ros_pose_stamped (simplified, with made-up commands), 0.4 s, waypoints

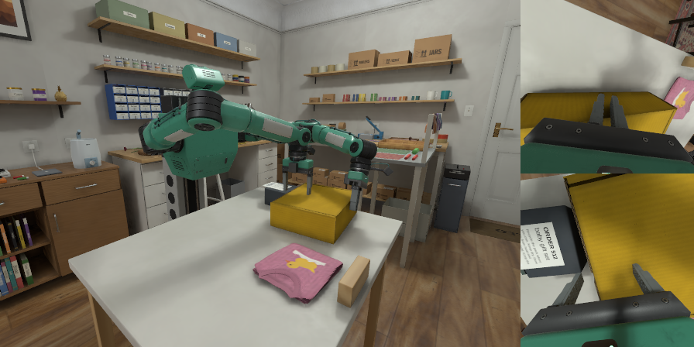R 571 48 101, 1 0 -100, 100 7 1, 90. L 785 78 71, 4 -34 -94, 5 -94 35, 12. Base. Camera 1035 -760 401, -61 76 -25, 78 63 0
right_pose: {position: {x: 0.5710, y: 0.0481, z: 0.1015}, orientation: {x: 0.682, y: 0.731, z: 0.004, w: 0.006}}
right_gripper: {position: 0.0901}
left_pose: {position: {x: 0.7854, y: 0.0784, z: 0.0712}, orientation: {x: 0.984, y: 0.030, z: 0.017, w: 0.176}}
left_gripper: {position: 0.0122}
base: {forward: 0.0000, left: 0.0000, turn_left: 0.000}

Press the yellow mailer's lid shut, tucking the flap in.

right_pose: {position: {x: 0.5710, y: 0.0485, z: 0.0973}, orientation: {x: 0.683, y: 0.731, z: 0.002, w: 0.005}}
right_gripper: {position: 0.0902}
left_pose: {position: {x: 0.7855, y: 0.0783, z: 0.0711}, orientation: {x: 0.984, y: 0.030, z: 0.017, w: 0.176}}
